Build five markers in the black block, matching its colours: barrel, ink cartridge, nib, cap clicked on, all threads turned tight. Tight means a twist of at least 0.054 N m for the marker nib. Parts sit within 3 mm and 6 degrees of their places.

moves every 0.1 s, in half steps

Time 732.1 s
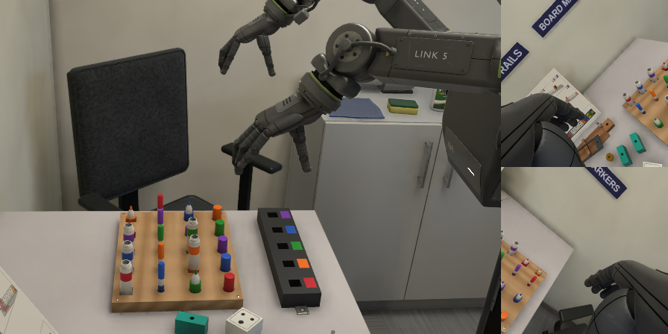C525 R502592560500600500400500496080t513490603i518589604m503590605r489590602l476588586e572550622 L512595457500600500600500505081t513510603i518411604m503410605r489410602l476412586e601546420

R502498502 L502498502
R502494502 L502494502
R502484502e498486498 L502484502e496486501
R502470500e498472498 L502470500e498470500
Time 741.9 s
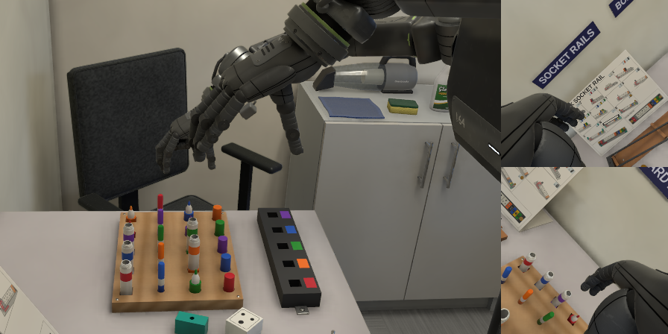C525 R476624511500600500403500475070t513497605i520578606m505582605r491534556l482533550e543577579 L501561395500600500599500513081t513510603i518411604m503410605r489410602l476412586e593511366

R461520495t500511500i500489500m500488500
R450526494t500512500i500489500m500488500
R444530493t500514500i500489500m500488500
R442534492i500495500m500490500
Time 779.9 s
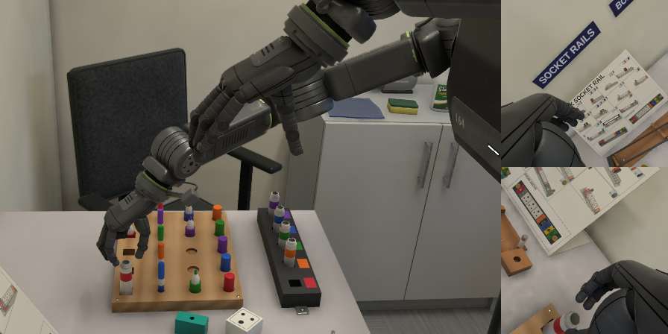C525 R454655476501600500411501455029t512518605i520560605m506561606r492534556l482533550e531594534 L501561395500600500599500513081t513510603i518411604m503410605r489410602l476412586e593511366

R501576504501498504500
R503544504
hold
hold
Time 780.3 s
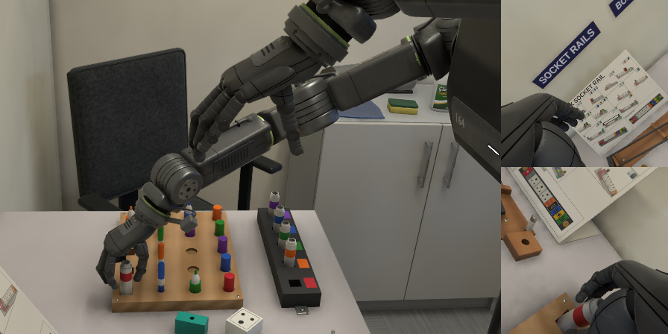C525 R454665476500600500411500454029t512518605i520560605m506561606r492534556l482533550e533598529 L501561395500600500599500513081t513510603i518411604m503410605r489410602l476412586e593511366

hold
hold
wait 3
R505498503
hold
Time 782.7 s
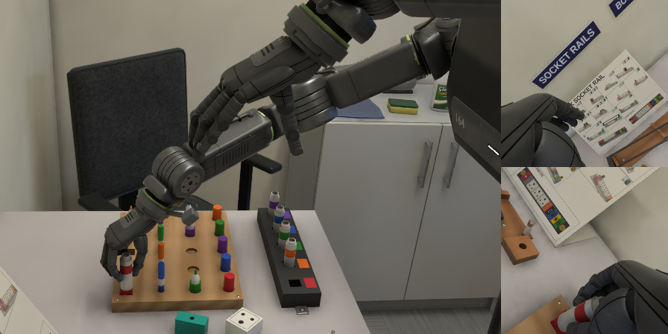C525 R454661476500600500411500454015t513525605i520553605m505552606r492534553l482533548e532596533 L501561395500600500599500513081t513510603i518411604m503410605r489410602l476412586e593511366

R542386507e491464575
R565392511
R596424514
R618460516
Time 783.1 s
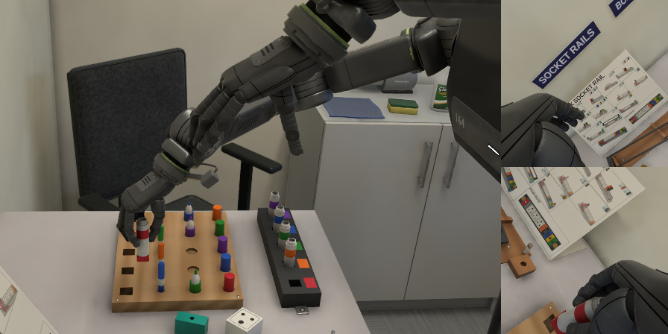C525 R461643477499600500411499454015t513525605i520553605m505552606r492534553l482533548e532592547 L501561395500600500599500513081t513510603i518411604m503410605r489410602l476412586e593511366

R633492518
R637510519
R639516519e545520563
R639518519e544518557
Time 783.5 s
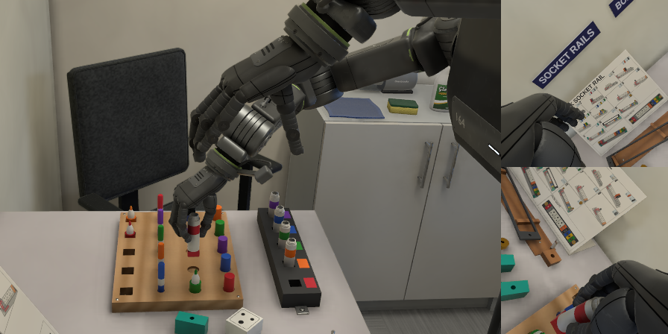C525 R485642481499600500411499454015t513525605i520553605m505552606r492534553l482533548e540595560 L501561395500600500599500513081t513510603i518411604m503410605r489410602l476412586e593511366

R641518518e545518551
R641520518e546522545
R641520516e550524540
R639524517e551524534
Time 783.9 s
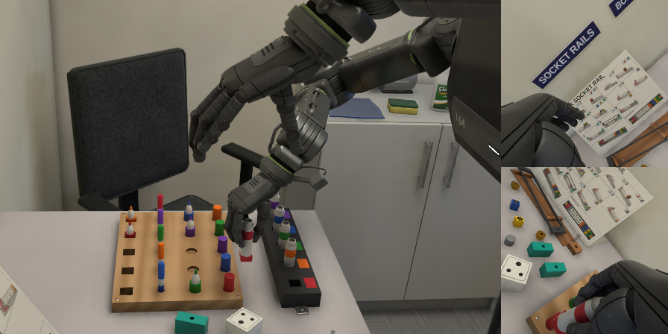C525 R506645484499600500411499454015t513525605i520553605m505552606r492534553l482533548e548599569 L501561395500600500599500513081t513510603i518411604m503410605r489410602l476412586e593511366

R629538516e551528528
R612554515e550532520
R579558511e541530511
R546550506e527522503
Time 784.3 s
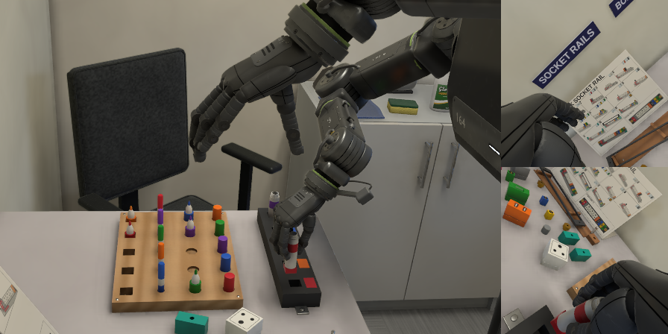C525 R528653487499600500411499454015t513525605i520553605m505552606r492534553l482533548e556604573 L501561395500600500599500513081t513510603i518411604m503410605r489410602l476412586e593511366

R519532503
R506516501
hold
hold
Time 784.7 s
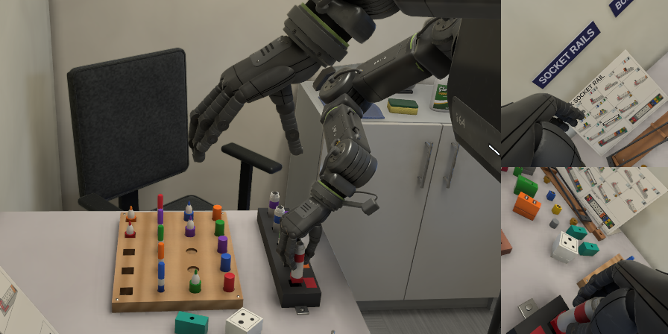C525 R530657487500600500411500454015t513525605i520553605m505552606r492534553l482533548e558605573 L501561395500600500599500513081t513510603i518411604m503410605r489410602l476412586e593511366

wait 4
R500500500
hold
hold
hold
R502502500503500504500
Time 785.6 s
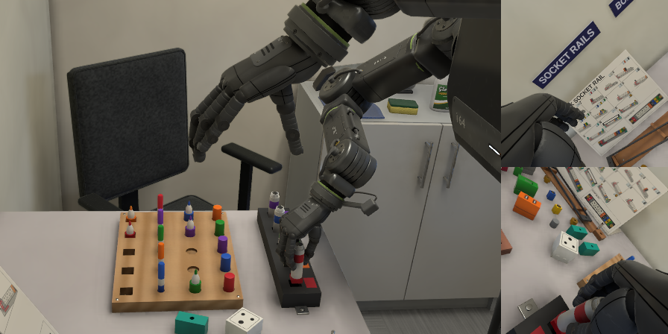C525 R530657487500600500411500454015t513525605i520553605m505552606r492534553l482533548e558605573 L501561395500600500599500513081t513510603i518411604m503410605r489410602l476412586e593511366

R502504500505498505500
R502506500505498505500
R502506500
R502508500
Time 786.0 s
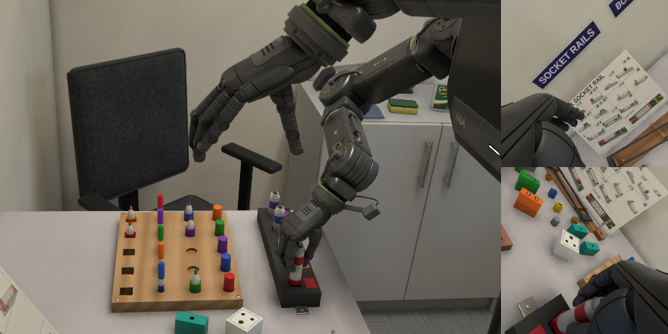C525 R530658487497600503412499453015t513525605i520553605m505552606r492534553l482533548e558606572 L501561395500600500599500513081t513510603i518411604m503410605r489410602l476412586e593511366

R502512500
hold
hold
hold
R502500502
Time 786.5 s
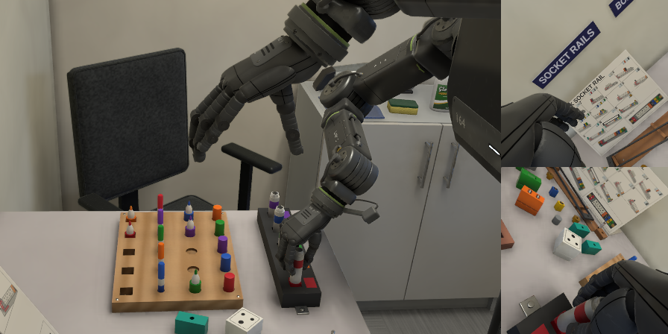C525 R530660487497600503412499453015t513525605i520553605m505552606r492534553l482533548e558607572 L501561395500600500599500513081t513510603i518411604m503410605r489410602l476412586e593511366

hold
hold
R502514502
R502526502
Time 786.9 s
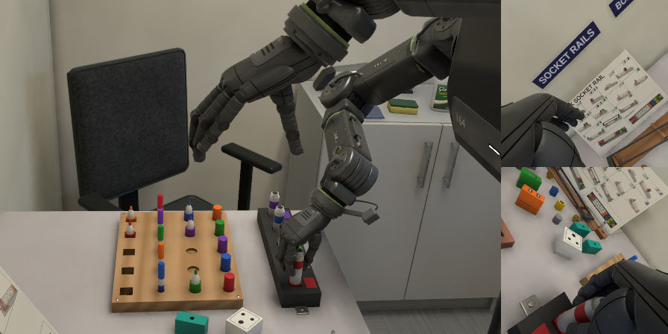C525 R530660487497600502412499453015t513525605i520553605m505552606r492534553l482533548e558607572 L501561395500600500599500513081t513510603i518411604m503410605r489410602l476412586e593511366

R502530502
R502522500t501503499
Rt500501500i500499500m500499500
Rt500499500i500501500m500501500
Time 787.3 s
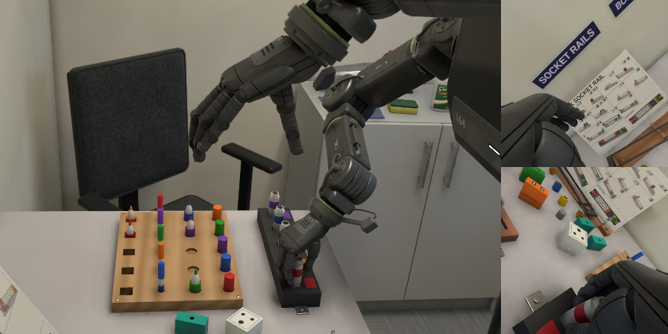C525 R530665487497600503412499453015t513524605i520552605m505552606r492534553l482533548e559608571 L501561395500600500599500513081t513510603i518411604m503410605r489410602l476412586e593511366

Ri500502500m500502500
R502500502t500498500i500503500m500502500
Rt500497500i500503500m500503500
R500500502t500495500i500506500m500507500
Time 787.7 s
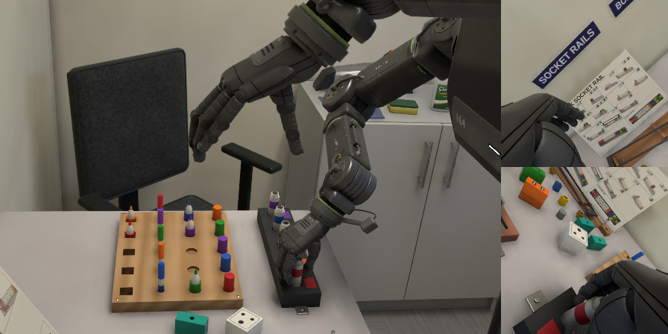C525 R530665487497600503412499453020t513522605i520555605m505554606r492534553l482533548e560609571 L501561395500600500599500513081t513510603i518411604m503410605r489410602l476412586e593511366

Rm500507499r500500501l500500501
Rr500500502
Rm500502499
Rl500500501
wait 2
Rr500500501
hold
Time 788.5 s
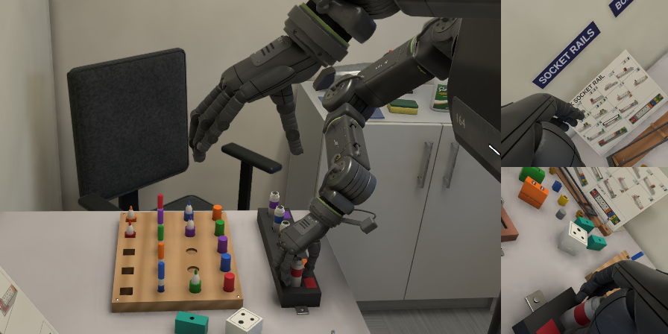C525 R530665487497600503412499453030t513518605i520560605m505561605r492534555l482533550e559608572 L501561395500600500599500513081t513510603i518411604m503410605r489410602l476412586e593511366

hold
R502494502 L502494502
R502484502e496482499 L502482502e498484500
R502472502e496468499 L502470502e498470500
R502466500e498462498 L502466502e498464500
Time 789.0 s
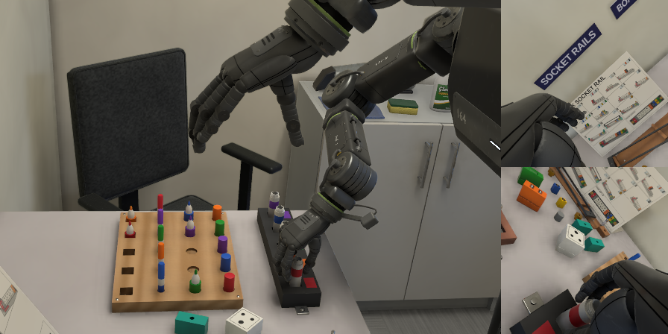C525 R530663487497600503412499453030t513518605i520560605m505561605r492534556l482533550e559606572 L501558395500600500599500513081t513510603i518411604m503410605r489410602l476412586e593509366

R502474500e500474498 L504476501e498474500
hold
hold
hold
R500482502500504500500t500503499i500499500m500499500
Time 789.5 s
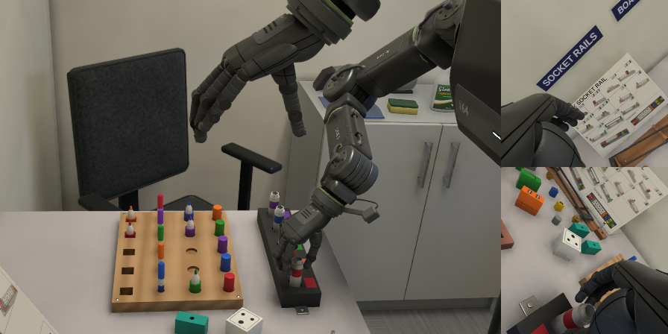C525 R530659487497600503412499453030t513518605i520560605m505561605r492534556l482533550e559603571 L501556395500600500599500513081t513510603i518411604m503410605r489410602l476412586e593506366

R500462502500508500500t500506499i500495500m500495500
R495426505498512500500
R486402511498512500500t500501500i499500500m500499500
R460404525498512498500t500502500i500499500m500499500r500500499
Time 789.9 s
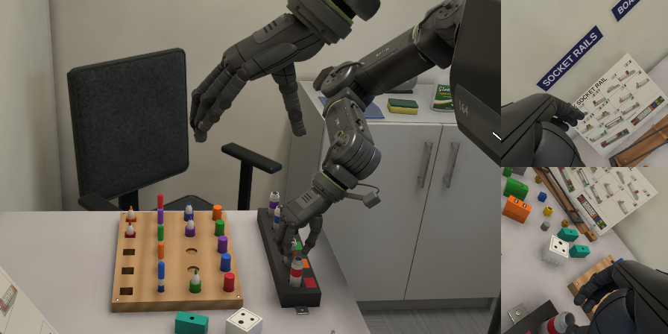C525 R529649487497600502409498458021t513523604i520556605m505557605r492534556l482533550e558601572 L501556395500600500599500513081t513510603i518411604m503410605r489410602l476412586e593506366

R434424542500512498500t500500501i500499500m500498500r499500500e474448527
R408458556500512500500t500501500m500498500r500500499l501500500e481446532
R392484565500512500500t500502500i500498500m500498500r500500499l501500499e487450531
R384502569500512500500t500501500i500499500r500500501l500500501
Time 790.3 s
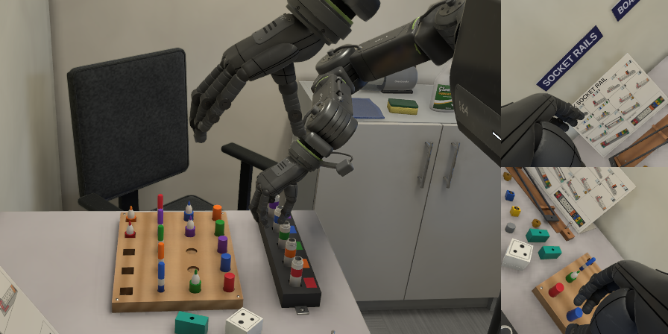C525 R515640495498600502406499465019t513524605i520555605m505555605r492534555l482533549e554592577 L501556395500600500599500513081t513510603i518411604m503410605r489410602l476412586e593506366

R382508571498512500500r500500501l500500501
R382508571498514500500
R382510571498514500500
R382510571500512500500
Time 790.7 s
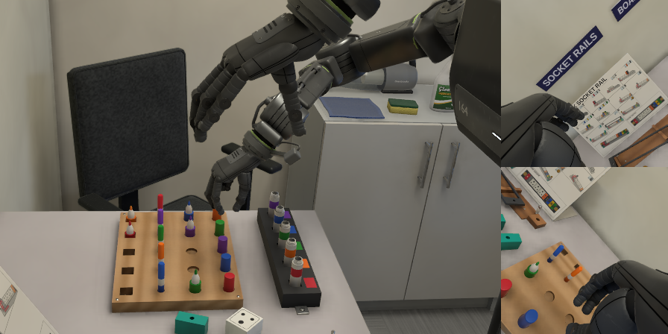C525 R494642507499600501404500472018t513524605i520555605m505554605r492534556l482533550e553588580 L501556395500600500599500513081t513510603i518411604m503410605r489410602l476412586e593506366

R382510571500512500500
R382510571500512502500
R386516568500512502500e467492473
R401540560500512502500
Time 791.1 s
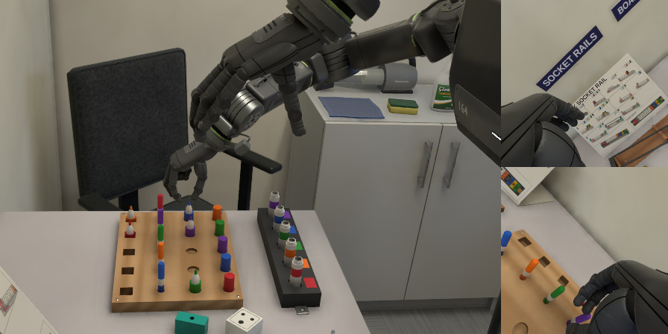C525 R474644519500600501402500479018t513524605i520555605m505554605r492534556l482533550e549586577 L501556395500600500599500513081t513510603i518411604m503410605r489410602l476412586e593506366

R423564546500512500500
R454572530500514500500
R478560514500512500500
R495538505500508502500
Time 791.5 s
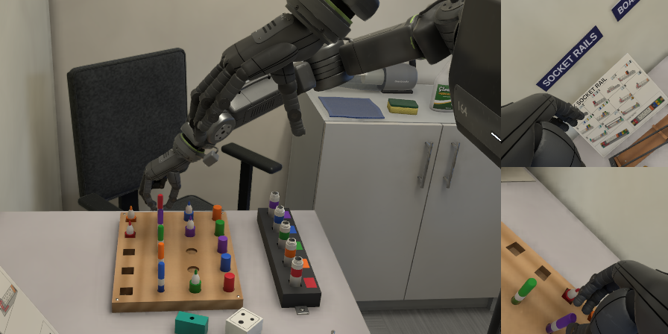C525 R463654525501600500401501486018t513524605i520555605m505554605r492534556l482533550e545589570 L501556395500600500599500513081t513510603i518411604m503410605r489410602l476412586e593506366

hold
hold
hold
hold
hold
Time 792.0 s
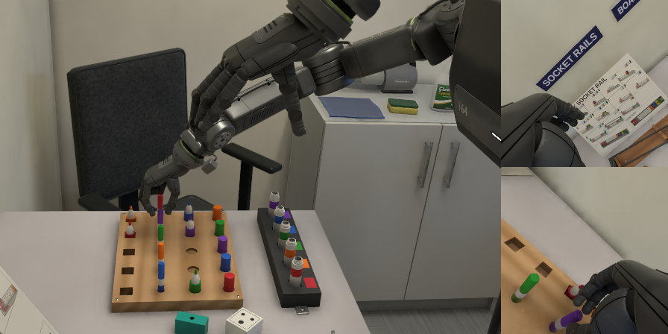C525 R463657525500600500401500488018t513524605i520555605m505554605r492534556l482533550e545591569 L501556395500600500599500513081t513510603i518411604m503410605r489410602l476412586e593506366

hold
R504498499
hold
R504498499
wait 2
Rt500506500i500495500m500495500
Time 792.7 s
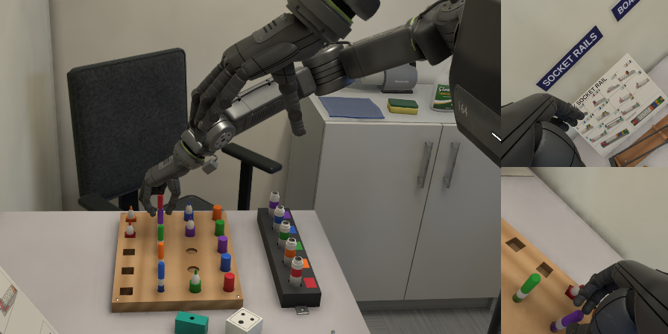C525 R463657525500600500401500488017t513524605i520554605m505554605r492534556l482533550e545591569 L501556395500600500599500513081t513510603i518411604m503410605r489410602l476412586e593506366

hold
Rt500506500i500495500m500495500
Rt500506500i500495500m500495500
Rt500505500i500495500m500495500
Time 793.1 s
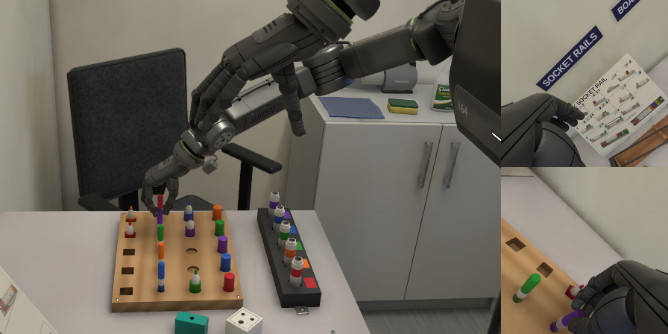C525 R463657525500600500401500488006t513530605i520549606m505549606r492534556l482533550e545591569 L501556395500600500599500513081t513510603i518411604m503410605r489410602l476412586e593506366

Rt500502500i500497500m500499500
Rt500504498i499499499m500499499r500500499l500500499
Rr500500498
R502490500l500500498
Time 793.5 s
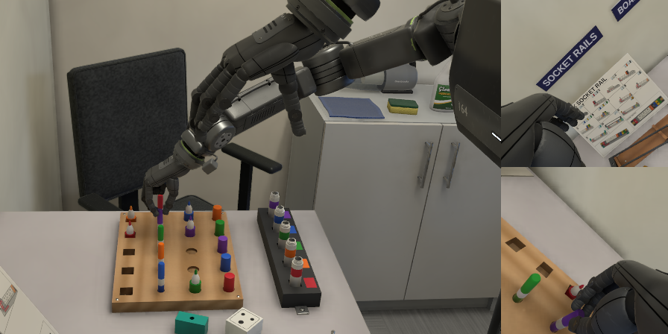C525 R463657525500600500401500488005t513531605i520549606m505548606r492534555l482533549e545591569 L501556395500600500599500513081t513510603i518411604m503410605r489410602l476412586e593506366

R502474500500498500500
R506442501
R513408504500496500500
R533396513500494500500
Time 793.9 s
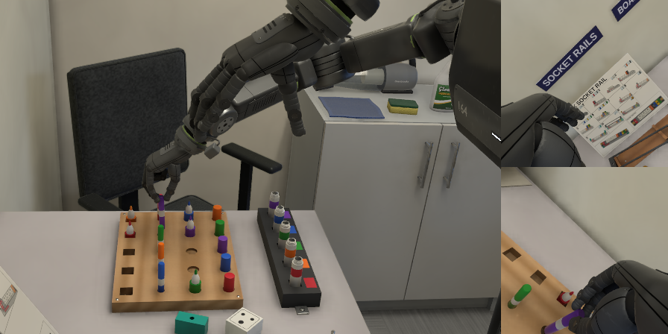C525 R463649525500600500401500487005t513531605i520549605m505549606r492534554l482533548e546588572 L501556395500600500599500513081t513510603i518411604m503410605r489410602l476412586e593506366

R563406526e536448569
R594432537500494500500
R618462547
R629484551500494498500
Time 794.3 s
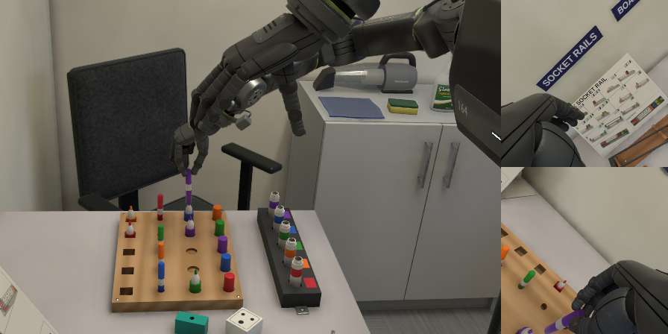C525 R479635531499600500401499483005t513531605i520549605m505549606r492534554l482533548e554579585 L501556395500600500599500513081t513510603i518411604m503410605r489410602l476412586e593506366

R635494552
R635498552500494498500
R637500551
R634500550500494498500
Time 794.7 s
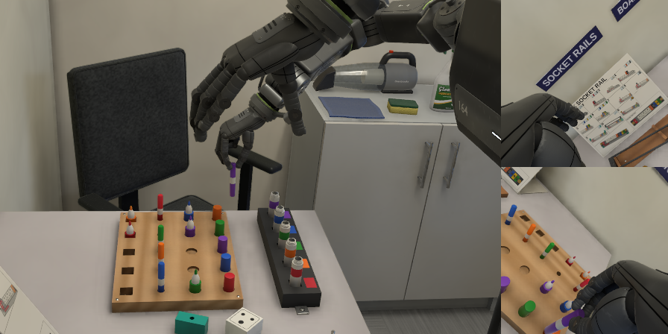C525 R501635541499600501402499481005t513531605i520549605m505549606r492534554l482533548e571570598 L501556395500600500599500513081t513510603i518411604m503410605r489410602l476412586e593506366

R632498548
R617498543499494496500
R591498533500494498500
R560500520
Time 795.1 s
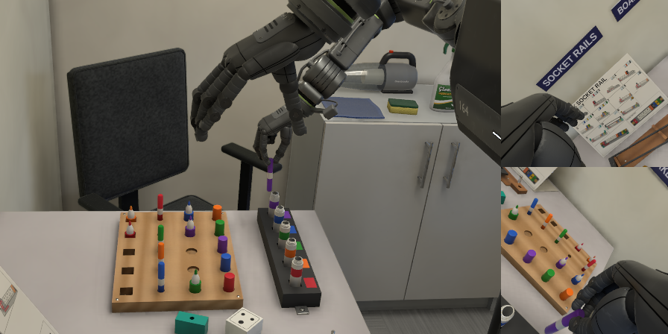C525 R519635548499600501403499477005t513531605i520549605m505549606r492534554l482533548e584556604 L501555395500600500599500513081t513510603i518411604m503410605r489410602l476412586e593506366

R532500511
hold
R504500501500500498500
hold
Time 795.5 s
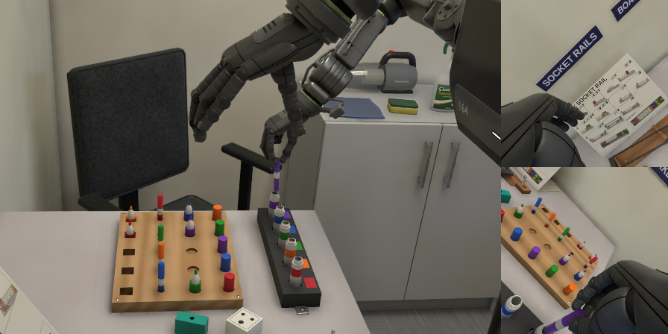C525 R522635549500600500403500477005t513531605i520549605m505549606r492534554l482533548e586553604 L501556395500600500599500513081t513510603i518411604m503410605r489410602l476412586e593506366

hold
R506504501501500506500
R508506501502500512500
R508508499
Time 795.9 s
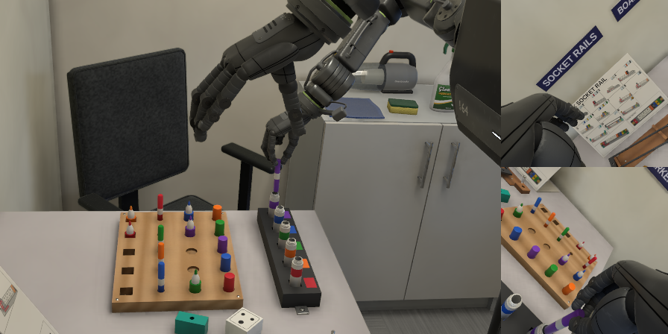C525 R522635549497600501403498477005t513531605i520549605m505549606r492534554l482533548e586553604 L501556395500600500599500513081t513510603i518411604m503410605r489410602l476412586e593506366

R504506497
R504510497
R502512500
R502510500
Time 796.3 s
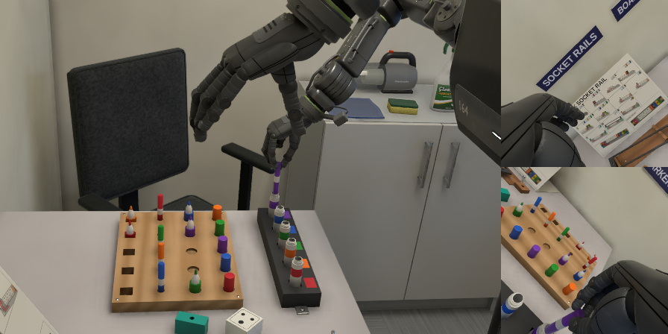C525 R522637549495600501403495477005t513531605i520549605m505549606r492534554l482533548e586554604 L501556395500600500599500513081t513510603i518411604m503410605r489410602l476412586e593506366

hold
hold
hold
R504522499
R502546500
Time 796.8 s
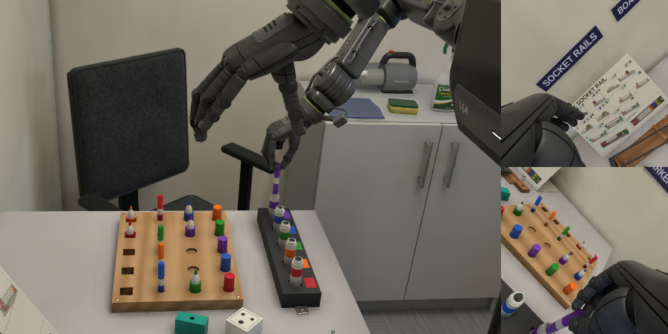C525 R522639549495600501403495477005t513531605i520549605m505549606r492534554l482533548e585555604 L501555395500600500599500513081t513510603i518411604m503410605r489410602l476412586e593506366

R502568500
R502572500
R502558500
R504540499500500502500t500502500r500500499
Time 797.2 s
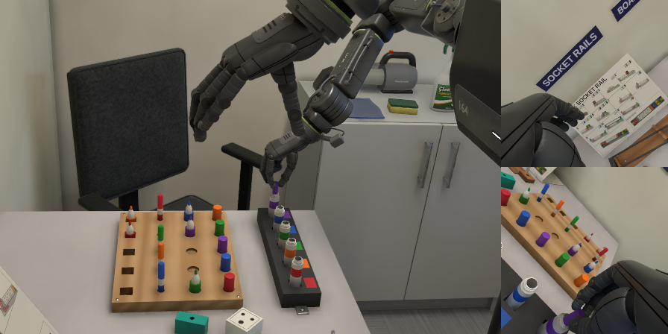C525 R522650549495600501403495477005t513531605i520549605m505549606r492534554l482533548e582562603 L501556395500600500599500513081t513510603i518411604m503410605r489410602l476412586e593506366

Rt500501500i500499500m500499500r500500499
Rt500499500i500501500m500501500r500500501
R502500500i500502500m500502500r500500501
Rt500498500i500503500m500503500
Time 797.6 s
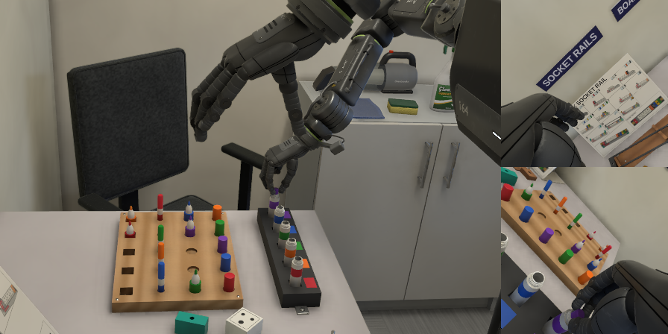C525 R522653548494600501403495477007t513530605i520550606m505549605r492534554l482533548e582564603 L501555395500600500599500513081t513510603i518411604m503410605r489410602l476412586e593506366

Rt500497500i500503500m500503500
Rt500495500i500505500m500506500
Rm500506500r500500501l500500501
Rt500497500i500502500m500506500
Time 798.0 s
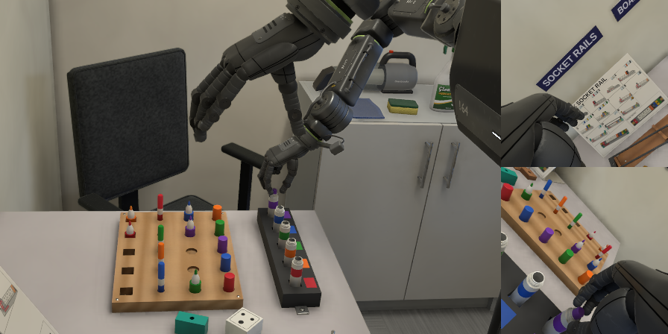C525 R522653549494600501403495477015t513526605i520554606m505553605r492534554l482533548e582564603 L501556395500600500599500513081t513510603i518411604m503410605r489410602l476412586e593506366

Rm500502500l500500501
Rm500499500l500500501
hold
hold
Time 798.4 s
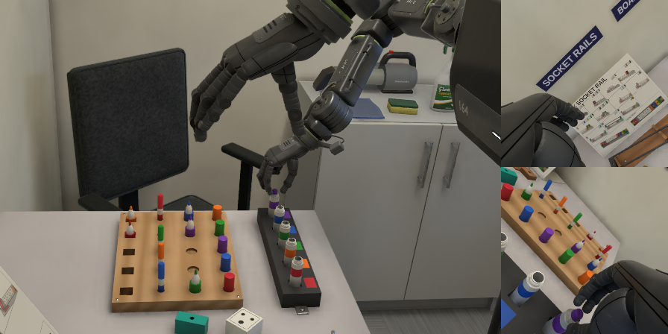C525 R522653549494600501403495477018t513524605i520555606m505556605r492534555l482533550e582564603 L501556395500600500599500513081t513510603i518411604m503410605r489410602l476412586e593506366

hold
hold
hold
hold
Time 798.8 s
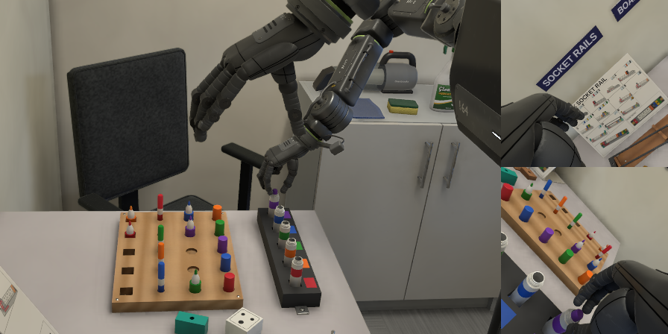C525 R522653549494600501403495477018t513524605i520555606m505555605r492534555l482533550e582564603 L501556395500600500599500513081t513510603i518411604m503410605r489410602l476412586e593506366

hold
hold
hold
R497486494500496500500
R489472486500494498500
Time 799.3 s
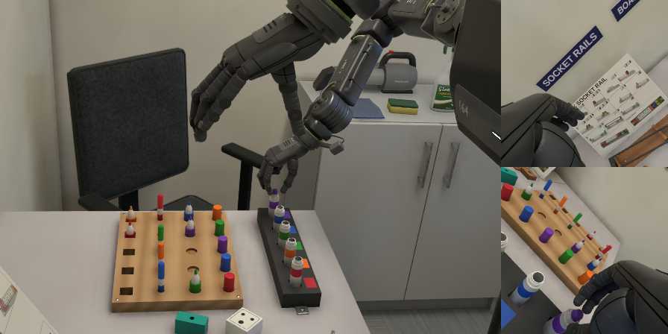C525 R522652548494600501403495476018t513524605i520555606m505555605r492534555l482533550e582564603 L501556395500600500599500513081t513510603i518411604m503410605r489410602l476412586e593506366

R470464458500492498500
R452466431500492498500
R434474410500492498500e436556470
R424484400500492498500e422568459
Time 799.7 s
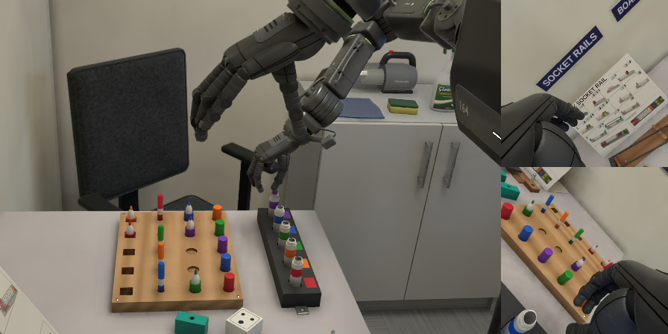C525 R517647541495600501404496473018t513524605i520555606m505555605r492534555l482533550e577568600 L501555395500600500599500513081t513510603i518411604m503410605r489410602l476412586e593506366

R419490394500492498500
R419494394500492500500
R421494394500492500500
R423494394500492500500
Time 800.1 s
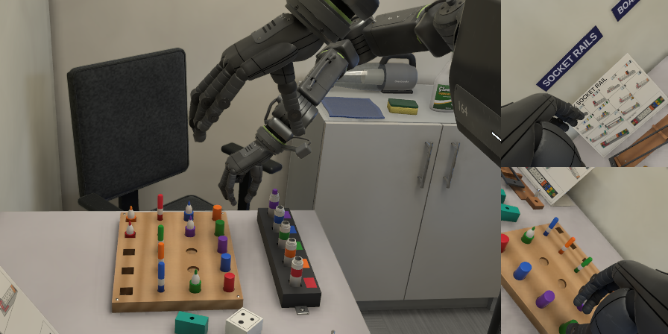C525 R501646521497600501405497468018t513524605i520555606m505555605r492534555l482533550e562580590 L501556395500600500599500513081t513510603i518411604m503410605r489410602l476412586e593506366

R423494394500494500500
R421494394500494500500
R421496394500494500500e418524403
R421496394500492498500e421516398
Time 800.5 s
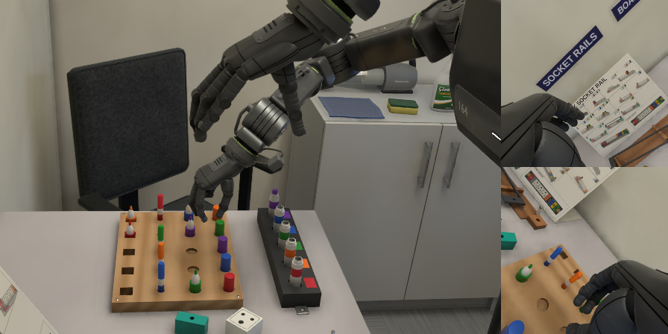C525 R489645505498600501407498464018t513524605i520555606m505555605r492534555l482533550e548587575 L501556395500600500599500513081t513510603i518411604m503410605r489410602l476412586e593506366

R421498396500492500500e429512393
R421506398498492500500e438512389
R432530410498492500500
R443552427498492500500
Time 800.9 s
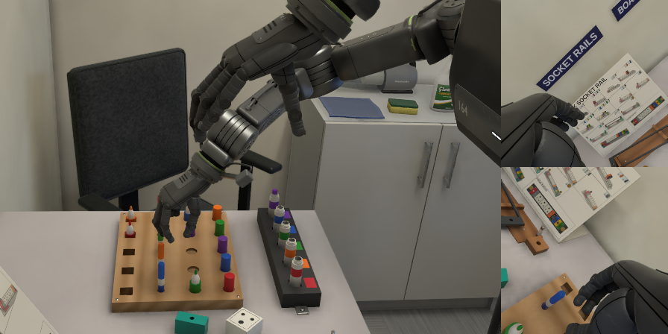C525 R475646487499600500409500460018t513524605i520555606m505555605r492534555l482533550e537589556 L501556395500600500599500513081t513510603i518411604m503410605r489410602l476412586e593506366

R466560453500494500500 L502498502
R482552477500494500500
R495534495
hold
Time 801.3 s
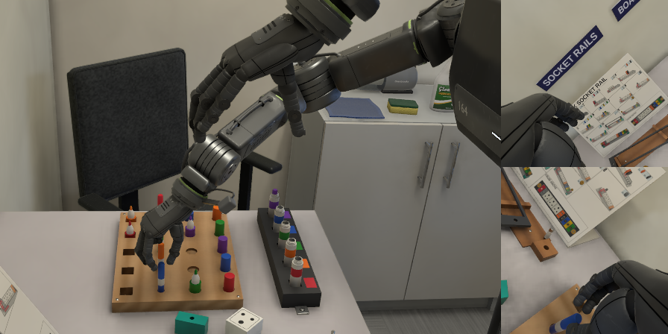C525 R469656478501600500410501456018t513524605i520555606m505555605r492534555l482533550e535592546 L501556395500600500599500513081t513510603i518411604m503410605r489410602l476412586e593506366

hold
hold
hold
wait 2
R503500504
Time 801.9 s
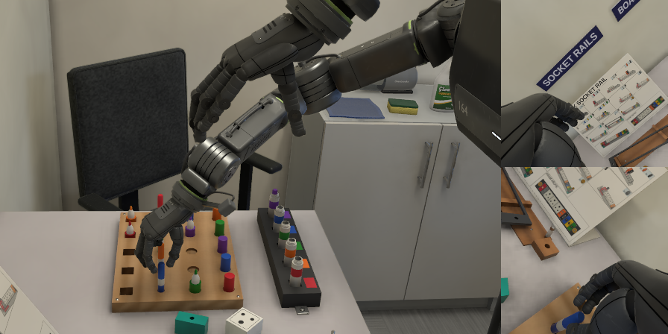C525 R469657478500600500410500455018t513524605i520555606m505555605r492534555l482533550e535593546 L501556395500600500599500513081t513510603i518411604m503410605r489410602l476412586e593506366

hold
hold
hold
Rt500504500i500496500m500497500
Rt500506500i500494500m500495500
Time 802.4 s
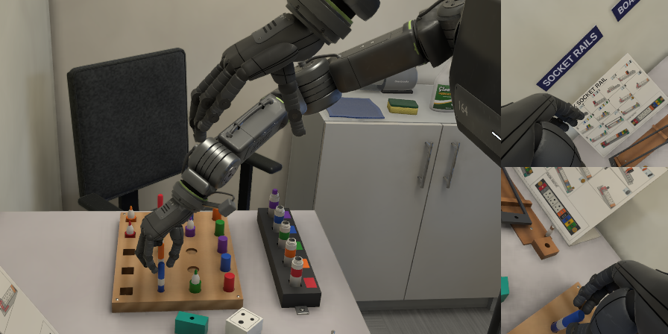C525 R469657478500600500410500455017t513525605i520554606m505555605r492534555l482533550e535593546 L501556395500600500599500513081t513510603i518411604m503410605r489410602l476412586e593506366

Ri500494500m500495500
Rt500506500i500494500m500495500
Rt500506500i500494500m500495500
Rt500501500i500493500m500495500
